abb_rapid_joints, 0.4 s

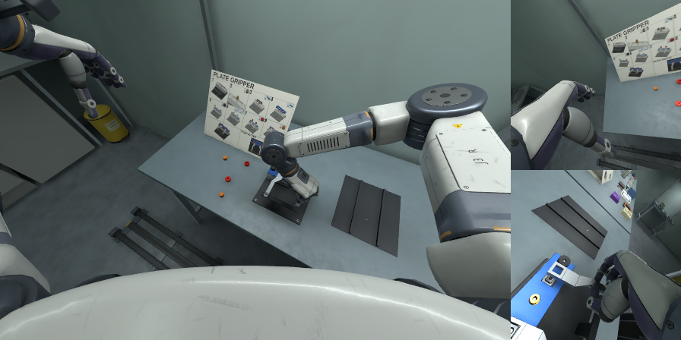R joints 91 22 -115 107 97 -103 -160, 396 -154 99, -2 -2 -100, -43 -90 3, 2, tips 18 34 106, 19 58 108, 6 45 63, -10 42 56, -22 42 51. L joints 63 59 -18 119 70 -113 37, 473 336 413, 0 0 -100, -100 0 0, 96, tips 15 12 123, 21 -106 124, 4 -106 125, -13 -107 122, -28 -104 102. Torso joints 777. Camera 123 1 628, 58 1 -82, 1 -100 0
T_ROB_R: MoveAbsJ [90.6,22.4,-115.0,107.1,96.9,-102.6,-160.3], vmax, fine, tool0;
T_ROB_R: g_MoveTo 2.2;
T_ROB_R: Set_thumb [18.0,34.2,105.8];
T_ROB_R: Set_index [19.2,58.0,107.6];
T_ROB_R: Set_middle [6.5,44.8,63.0];
T_ROB_R: Set_ring [-10.4,42.5,55.7];
T_ROB_R: Set_little [-22.0,41.8,50.6];
T_ROB_L: MoveAbsJ [63.4,59.4,-17.9,118.8,70.4,-112.6,36.7], vmax, fine, tool0;
T_ROB_L: g_MoveTo 96.0;
T_ROB_L: Set_thumb [15.0,12.0,123.1];
T_ROB_L: Set_index [21.1,-105.7,124.2];
T_ROB_L: Set_middle [4.0,-106.2,125.3];
T_ROB_L: Set_ring [-12.6,-106.9,121.5];
T_ROB_L: Set_little [-28.1,-104.4,102.2];
Set_torso [776.6];

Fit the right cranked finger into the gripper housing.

T_ROB_R: MoveAbsJ [89.9,20.7,-115.5,105.2,97.4,-103.7,-159.6], vmax, fine, tool0;
T_ROB_R: g_MoveTo 0.0;
T_ROB_R: Set_thumb [18.9,42.3,102.4];
T_ROB_R: Set_index [20.3,49.5,103.0];
T_ROB_R: Set_middle [6.5,44.8,62.9];
T_ROB_R: Set_ring [-10.6,42.7,55.6];
T_ROB_R: Set_little [-21.3,41.0,51.3];
T_ROB_L: MoveAbsJ [63.3,59.5,-17.8,118.8,70.5,-112.5,36.7], vmax, fine, tool0;
